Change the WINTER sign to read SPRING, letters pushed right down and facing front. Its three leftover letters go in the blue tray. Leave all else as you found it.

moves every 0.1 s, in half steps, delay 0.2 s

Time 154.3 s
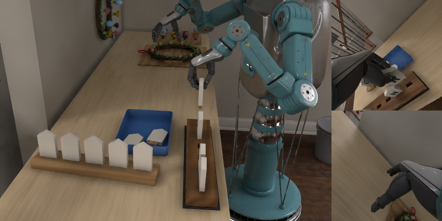C527 R501614665500600500400500493096t515488623i521606624m504606625e551605723 L530612527500600500600500494007t515466624i526445626m507444625e604607499

L492498375
L493504372
L494504380
L494504395
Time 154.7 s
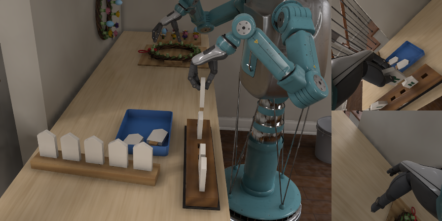C527 R501614665500600500400500493096t515488623i521606624m504606625e551605723 L528608503500600501600500494007t515466624i526445626m507444625e608603497

L495502418
L497502438
L498502461
hold
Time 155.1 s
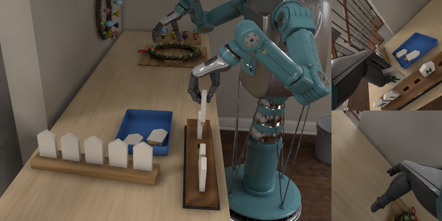C527 R501614665500600500400500493096t515488623i521606624m504606625e551605723 L527608483500600501600500494007t515466624i526445626m507444625e607599495

hold
hold
L500516500500496500500
L502536499501494502500t507457476
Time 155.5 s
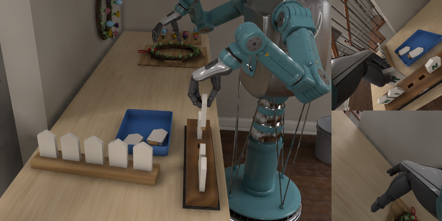C527 R501614665500600500400500493096t515488623i521606624m504606625e551605723 L527608480500600500600500494007t515466624i526445626m507444625e607599495

L502562499501492504500
L502580499499494504500
L502586499
L500580500
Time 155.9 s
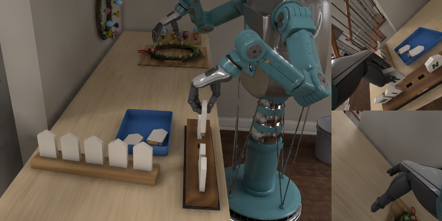C527 R501614665500600500400500493096t515488623i521606624m504606625e551605723 L527617480498600501600502499007t515466624i526445626m507444625e610606499

L500560500i492525487
L500542500
L500528500
L500522500
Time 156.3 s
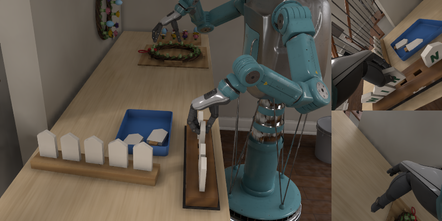C527 R501614665500600500400500493096t515488623i521606624m504606625e551605723 L527632480498600500600502499007t515466624i525445626m507444625e612612503

L500512500
hold
hold
L500508500
